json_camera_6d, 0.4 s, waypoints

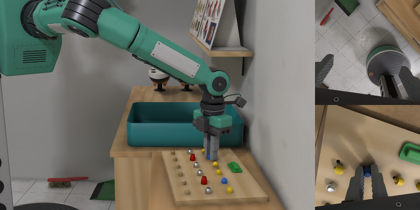R 150 138 1093, 0 97 25, 55 21 -81, 13. L -298 -518 2032, 0 97 24, 55 20 -81, 110. Base. Camera 431, 0 -97 -24
{"right": {"position": [0.150, 0.138, 1.093], "rotation": [0.833, -0.138, 0.536, 0.553, 0.206, -0.807], "gripper": 0.013}, "left": {"position": [-0.298, -0.518, 2.032], "rotation": [0.836, -0.133, 0.532, 0.548, 0.204, -0.811], "gripper": 0.110}, "base": [0.000, 0.000, 0.000]}

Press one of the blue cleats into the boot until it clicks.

{"right": {"position": [0.149, 0.138, 1.092], "rotation": [0.833, -0.133, 0.538, 0.554, 0.198, -0.809], "gripper": 0.000}, "left": {"position": [-0.298, -0.518, 2.032], "rotation": [0.836, -0.134, 0.532, 0.548, 0.203, -0.811], "gripper": 0.110}, "base": [0.000, 0.000, 0.001]}
